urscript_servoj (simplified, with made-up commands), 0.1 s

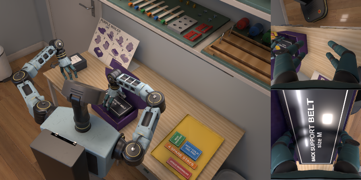R joints 102 4 -102 81 -76 81 94, 449 56 892, 0 0 -100, -94 34 0, 112, tips 18 -68 129, 19 69 129, -19 69 129, -19 -69 129. L joints 79 69 -68 76 -66 106 83, 458 379 947, -17 -48 -86, 29 81 -51, 61, tips 19 39 131, 19 -38 131, -19 -38 131, -19 38 131. Torso joints 612. Base. Camera -404 -378 2031, 65 23 -73, 41 -91 8
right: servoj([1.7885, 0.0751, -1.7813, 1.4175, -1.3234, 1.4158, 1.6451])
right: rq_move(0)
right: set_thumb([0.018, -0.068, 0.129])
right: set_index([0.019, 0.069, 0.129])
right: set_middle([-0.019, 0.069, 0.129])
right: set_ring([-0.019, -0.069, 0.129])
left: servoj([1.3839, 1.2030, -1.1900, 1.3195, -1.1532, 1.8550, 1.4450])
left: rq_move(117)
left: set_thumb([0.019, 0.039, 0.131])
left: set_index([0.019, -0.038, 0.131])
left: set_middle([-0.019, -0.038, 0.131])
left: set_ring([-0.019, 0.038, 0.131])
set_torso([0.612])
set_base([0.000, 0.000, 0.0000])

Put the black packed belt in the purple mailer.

right: servoj([1.7196, 0.0598, -1.8593, 1.4171, -1.3761, 1.3178, 1.6560])
right: rq_move(13)
right: set_thumb([0.018, -0.039, 0.135])
right: set_index([0.019, 0.023, 0.134])
right: set_middle([-0.019, 0.020, 0.134])
right: set_ring([-0.019, -0.020, 0.134])
left: servoj([1.3844, 1.2039, -1.1896, 1.3206, -1.1526, 1.8555, 1.4455])
left: rq_move(116)
left: set_ring([-0.019, 0.037, 0.131])
set_base([0.000, 0.000, 0.0001])
